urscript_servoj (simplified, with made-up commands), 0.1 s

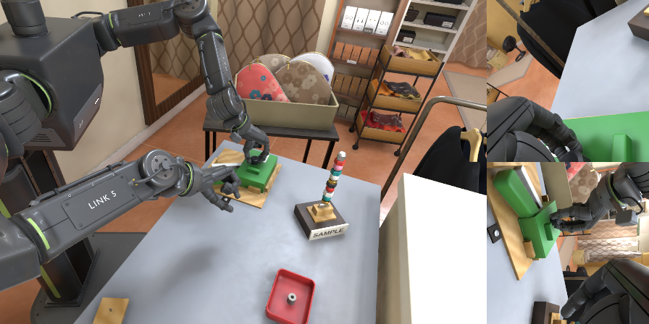R joints 100 81 -112 136 36 -33 7, 478 -233 119, 64 -18 -75, 42 90 14, 13, tips 12 21 105, 13 58 106, 6 36 62, -8 34 55, -18 33 50. L joints 108 6 -123 93 68 -67 111, 553 -9 58, -1 0 -100, -96 -28 1, 18, tips 14 -23 104, 20 -52 105, 5 -54 105, -8 -34 53, -18 -33 48. Torso joints 658. Base. Camera 439 -676 585, 9 77 -63, 100 -6 8
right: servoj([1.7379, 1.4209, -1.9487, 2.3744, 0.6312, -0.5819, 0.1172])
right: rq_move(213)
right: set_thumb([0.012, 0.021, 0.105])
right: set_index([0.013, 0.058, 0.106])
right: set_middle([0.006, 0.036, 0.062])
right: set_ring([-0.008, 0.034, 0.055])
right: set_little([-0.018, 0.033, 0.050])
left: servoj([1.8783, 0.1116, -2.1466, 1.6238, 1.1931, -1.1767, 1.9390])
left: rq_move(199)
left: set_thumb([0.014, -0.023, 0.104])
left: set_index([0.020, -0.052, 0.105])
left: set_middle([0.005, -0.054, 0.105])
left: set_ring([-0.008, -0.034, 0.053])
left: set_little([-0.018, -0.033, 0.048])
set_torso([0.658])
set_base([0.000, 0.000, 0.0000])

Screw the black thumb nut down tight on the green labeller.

right: servoj([1.7385, 1.4230, -1.9492, 2.3750, 0.6329, -0.5815, 0.1154])
right: rq_move(214)
right: set_index([0.012, 0.058, 0.106])
left: servoj([1.8413, 0.3099, -2.1040, 1.7250, 1.0581, -0.8421, 1.4037])
left: rq_move(246)
left: set_thumb([0.013, -0.040, 0.099])
left: set_index([0.018, -0.044, 0.102])
left: set_middle([0.005, -0.046, 0.102])
left: set_ring([-0.008, -0.034, 0.052])
left: set_little([-0.018, -0.033, 0.046])
set_base([0.000, 0.000, -0.0001])
